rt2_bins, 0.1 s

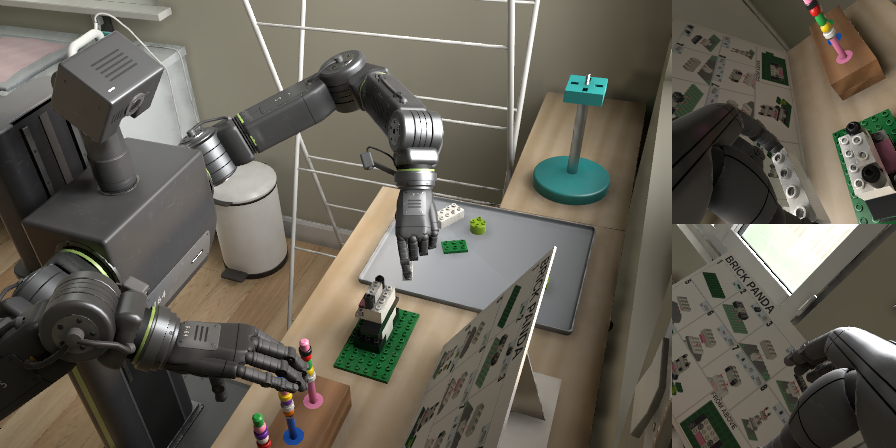R 470 -281 286, 31 14 -94, 85 40 34, 81, tips 13 -10 103, 18 89 104, 3 90 105, -11 90 102, -24 88 86. L 513 97 161, 0 0 -100, -30 95 0, 41, tips 13 -2 105, 13 -73 105, 5 -38 53, -8 -35 47, -18 -35 43. Base. Camera 771 -652 854, -36 70 -61, 91 40 -8

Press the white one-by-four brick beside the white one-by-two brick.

0 128 128 128 128 128 128 0 128 128 128 128 128 128 128 128 128 128 128 128 128 128 128 123 123 127 127 129 114 174 128 128 128 128 128 128 128 128 128 128 128 128 128 128 128 128 128 128
